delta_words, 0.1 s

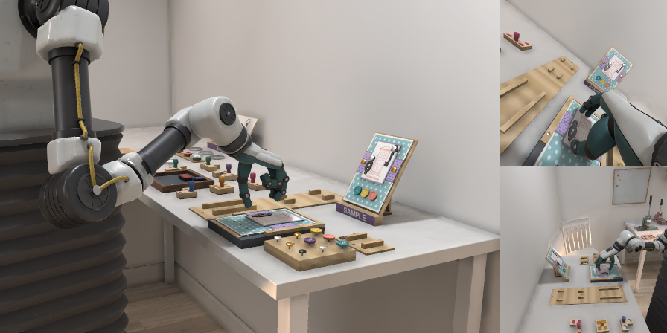R 28 312 1202, 7 99 10, 85 -11 52, 52, tips 15 13 124, 24 80 125, 6 80 125, -9 40 66, -21 39 60. Base. Camera 379, 0 20 98, 100 -1 0

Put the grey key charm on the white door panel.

R up 6 tipright 4t500500500i500500500m500501500r500500500l500500499
